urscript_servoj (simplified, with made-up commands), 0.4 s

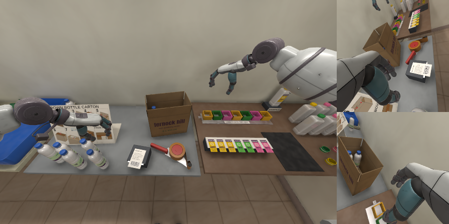R joints 79 63 -59 105 84 -66 -2, 691 -301 1163, 1 -1 -100, 77 63 0, 85, tips 21 5 153, 34 110 155, 9 111 155. L joints 90 92 -93 129 94 -45 -22, 447 350 1041, -1 2 -100, -59 81 2, 44, tips 21 -26 153, 34 -90 154, 9 -91 155. Torso joints 551. Base. Head 0 46. Camera 132 0 1532, 70 0 -72, 0 -100 0
right: servoj([1.3775, 1.1054, -1.0314, 1.8239, 1.4593, -1.1489, -0.0314])
right: rq_move(73)
right: set_thumb([0.021, 0.005, 0.153])
right: set_index([0.034, 0.110, 0.155])
right: set_middle([0.009, 0.111, 0.155])
left: servoj([1.5699, 1.6059, -1.6310, 2.2579, 1.6396, -0.7785, -0.3920])
left: rq_move(160)
left: set_thumb([0.021, -0.026, 0.153])
left: set_index([0.034, -0.090, 0.154])
left: set_middle([0.009, -0.091, 0.155])
set_torso([0.551])
set_base([0.000, 0.000, 0.0000])
set_head([0.0011, 0.7991])

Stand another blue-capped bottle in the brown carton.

right: servoj([1.3835, 1.1054, -1.0289, 1.8250, 1.4591, -1.1531, -0.0306])
right: rq_move(72)
left: servoj([1.5936, 1.7652, -1.7194, 2.2475, 1.7984, -0.7556, -0.6837])
set_torso([0.549])
set_base([0.000, 0.000, -0.0001])
set_head([0.0038, 0.8004])
